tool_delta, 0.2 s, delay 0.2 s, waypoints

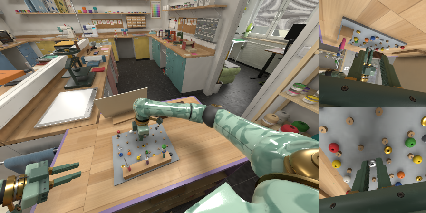R -104 504 332, -17 98 -6, 31 0 -95, 15. L -313 440 147, 63 57 53, -64 1 77, 30. Base. Head -25 41. Camera 551, 0 65 76, 100 0 0

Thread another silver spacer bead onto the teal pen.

R522558432492499456486 L499500500501500501500 B500501500
